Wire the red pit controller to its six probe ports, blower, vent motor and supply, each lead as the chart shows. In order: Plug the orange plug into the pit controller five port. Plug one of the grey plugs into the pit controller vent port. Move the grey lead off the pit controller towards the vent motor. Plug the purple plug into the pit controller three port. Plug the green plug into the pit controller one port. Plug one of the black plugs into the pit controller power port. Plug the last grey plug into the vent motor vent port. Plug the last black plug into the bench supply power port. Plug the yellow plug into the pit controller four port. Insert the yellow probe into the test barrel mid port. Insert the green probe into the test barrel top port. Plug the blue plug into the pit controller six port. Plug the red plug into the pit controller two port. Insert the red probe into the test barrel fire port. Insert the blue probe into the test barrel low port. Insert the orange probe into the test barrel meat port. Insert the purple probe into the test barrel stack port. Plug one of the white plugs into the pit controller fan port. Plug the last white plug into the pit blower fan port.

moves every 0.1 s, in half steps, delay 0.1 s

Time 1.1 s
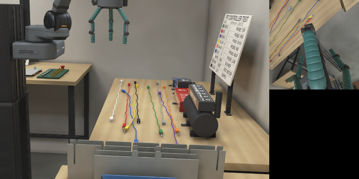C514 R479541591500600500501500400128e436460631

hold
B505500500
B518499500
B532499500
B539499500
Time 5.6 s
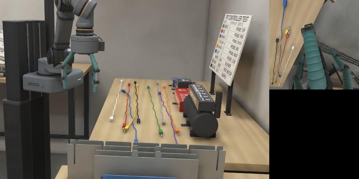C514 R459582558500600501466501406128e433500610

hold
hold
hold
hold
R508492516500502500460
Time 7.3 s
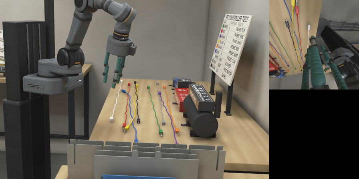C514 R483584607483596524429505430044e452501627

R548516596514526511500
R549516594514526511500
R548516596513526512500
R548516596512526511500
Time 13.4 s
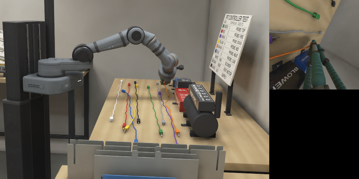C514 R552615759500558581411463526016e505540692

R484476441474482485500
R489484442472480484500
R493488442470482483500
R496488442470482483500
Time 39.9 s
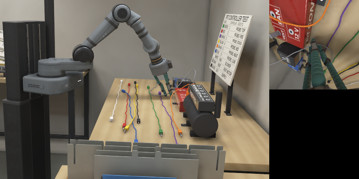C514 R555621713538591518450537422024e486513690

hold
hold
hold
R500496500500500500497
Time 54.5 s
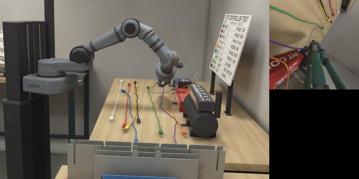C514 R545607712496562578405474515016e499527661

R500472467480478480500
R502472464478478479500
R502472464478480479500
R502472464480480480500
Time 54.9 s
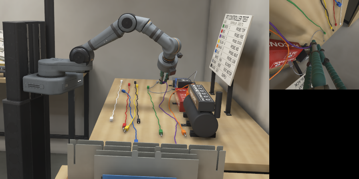C514 R545601706495573568401490503016e495522662

R503472462480478480500
R503472460480478480500
R504472461481478478500
R504472461478478479500
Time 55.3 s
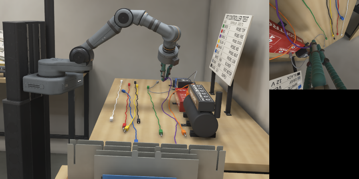C514 R546595697498583555401505488016e491517663

R504472458478480479500
R507472458480480480500
R508472456480478480500
R510472457478478479500
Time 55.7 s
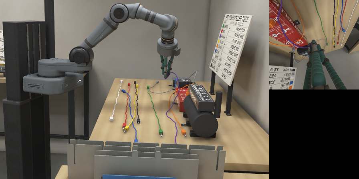C514 R547588688505591542406519470016e486512663

R511474458478478479500
R514476458480478480500
R517478458481480478500
R518480456480480477500
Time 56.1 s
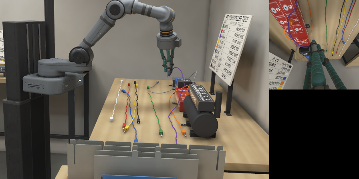C514 R550582678514595529417527451016e481508663

R520482457478478479500
R523484460478478479500
R524490461480480480500
R526494462481480478500
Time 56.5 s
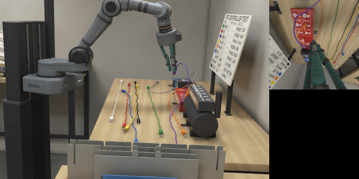C514 R555578669526595517432531434016e476505662

R530496463480478477500
R534500465480478477500
R543510462480480477500
R553520460480480480500
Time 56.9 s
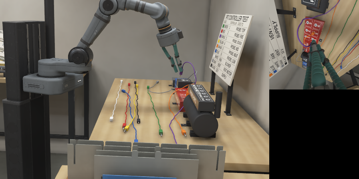C514 R561578661540591509450530419016e473503661

R564538458486486485500
R572554461493492490500
R563562472496496495500
R546560485
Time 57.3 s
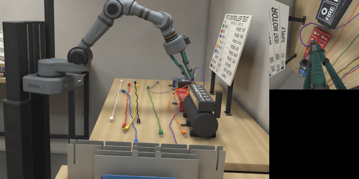C514 R575586652549587505463526411016e481509657

R530550493
R520540497
R510530500
R506520502
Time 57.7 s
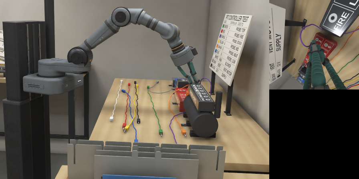C514 R583597650550587504463526411016e489517655

hold
R500502500
hold
hold
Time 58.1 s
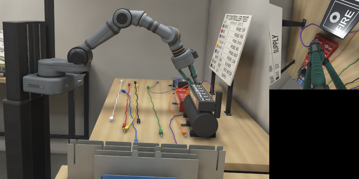C514 R583600650550586504463526411016e490518655

R500502500
R500504500
R498506499
R498510499
R500510500
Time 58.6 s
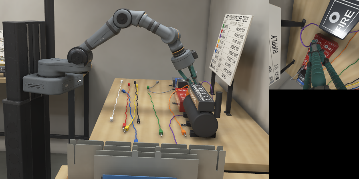C514 R583601650550586504463526411016e491518655

R500510500
R500510500
R500510500
R500510500
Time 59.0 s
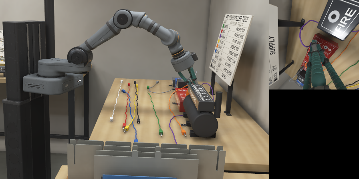C514 R583603650550586505463526411016e491519655

R500510500
R500510500
R500512500
R500514500
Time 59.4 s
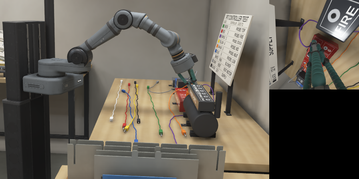C514 R583605650550586504463526411016e492519654

R500518500
R500520500
R500518500
R500522500
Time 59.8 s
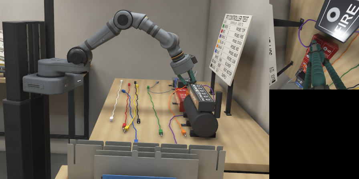C514 R583606650551586504464526411016e492519654

R500526500
R500530500
R500534500
R500536500
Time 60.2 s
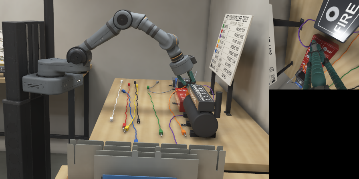C514 R583607650552585504464527411016e492520654

R497534500
R497538500
R497542500
R503506500501500506500
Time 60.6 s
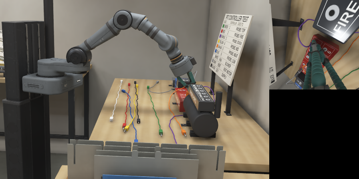C514 R583608650553584504464527411016e492520654

hold
hold
hold
hold
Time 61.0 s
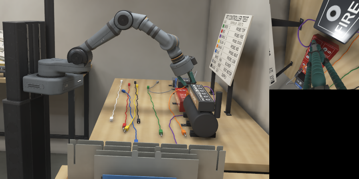C514 R583608650552586504464526411016e492520654

hold
R503502500500500500500
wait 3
R500500500
hold
hold
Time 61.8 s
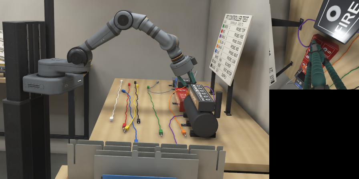C514 R583608650552586504464526411016e492520654

hold
R500500500500500500511
hold
hold
hold
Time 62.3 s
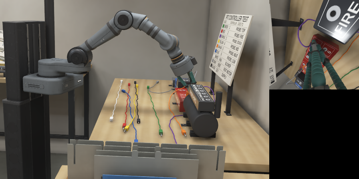C514 R583608650552586504464526411021e492519654

R500498500
R488486499500500503500
R477468498
R464448498
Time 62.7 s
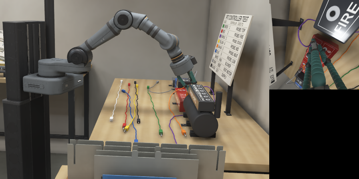C514 R582606650551586505464526411027e491519654

R454434501500502503500
R443430512507506508500
R438432523512512514500
R444448531517518518500
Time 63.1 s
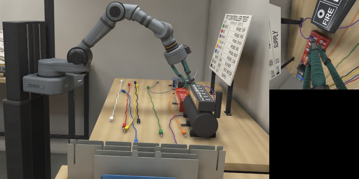C514 R573593650549587505461527412027e481509655

R454466535519522522500
R463482540520522523500
R467490540522522524500
R468494543522522524500
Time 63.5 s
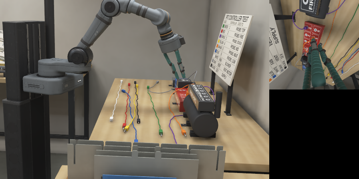C514 R562584657538592510444532423027e476505658

R468498549520524523500
R469502554519524522500
R470506557522522521500
R471510558522522521500
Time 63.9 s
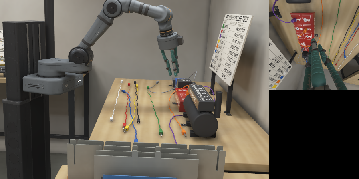C514 R555583668524595519426531440027e478506661

R471512558522522521500
R471516566522522521500
R472518567522522521500
R475518566522522521500
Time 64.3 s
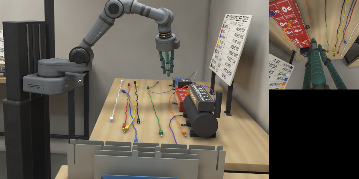C514 R548586681513594532413526459027e480507664

R475520566520522520500
R475522566520522520500
R477522568522522521500
R478522566523522520500
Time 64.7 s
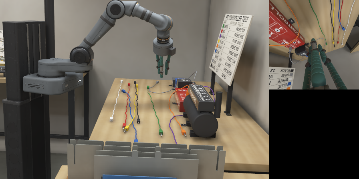C514 R542590696505590544404516478027e481508667

R479522564523522520500
R482520564523522520500
R483520562523520520500
R482520561522520521500
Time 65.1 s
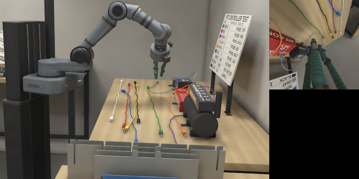C514 R537595711500581558400502497027e484510670

R484520558522522521500
R485518556523522520500
R488518553523522520500
R487518550522522521500
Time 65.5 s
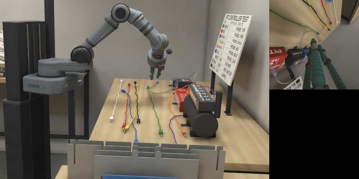C514 R533599724498570571402485512027e487512672

R487518550522520521500
R486518555521520518500
R487522558521522518500
R486528559516516515500
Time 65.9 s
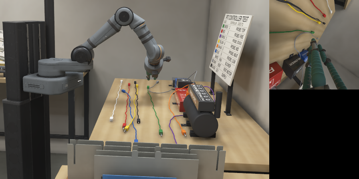C514 R530603736500557582409466524027e491516675

R486534555510510510500
R490538540504506505500
R493536522
R497528510500500500500
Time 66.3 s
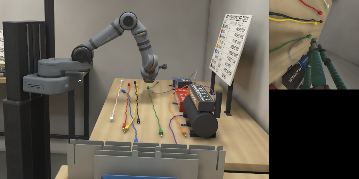C514 R527611747504550587415456529027e496522681

R500520503
R500510500
hold
R500500500
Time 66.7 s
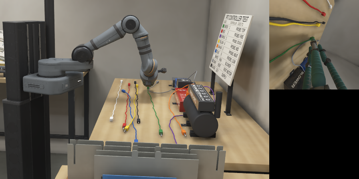C514 R527616749504550587415456529027e498526683

hold
R500500503
R500500510
R502500521
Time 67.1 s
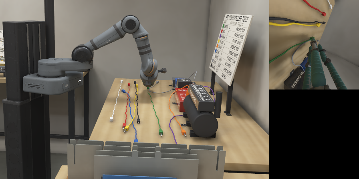C514 R527616749504550587415456529027e498525683

R503504532
R503508540
R501516538501502498500
R503524532
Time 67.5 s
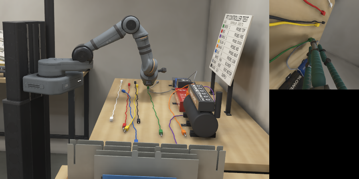C514 R527616755503550587415456529027e498527688

R503524520
R501520508
R499514502
hold
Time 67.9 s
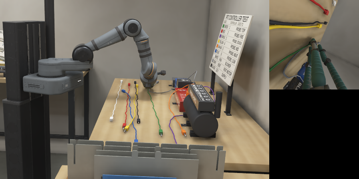C514 R528621760504549587415457529027e500531692

R500502500
hold
R500502500497500500472
hold
R500502500500500500500
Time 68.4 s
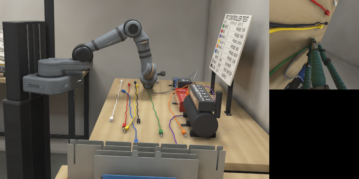C514 R528622760505550587415457530027e500531692

hold
hold
hold
hold
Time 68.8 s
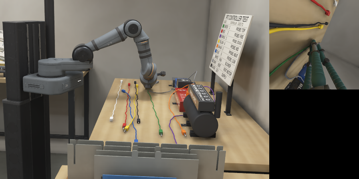C514 R528622760504550587415457529017e500531692

hold
hold
hold
R506482492
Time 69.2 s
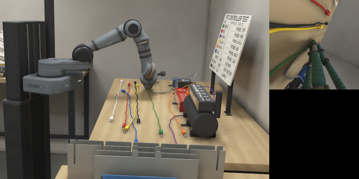C514 R528622760505550587415457530016e500531692

R514462481498498499500
R530452470491496498500
R546450462484492495500
R550458460475488494500
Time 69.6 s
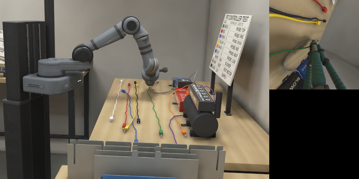C514 R531615757504552585414458530016e498526689

R551466458470486493500
R546474459469484492500
R540480460466484492500
R536484459466484492500
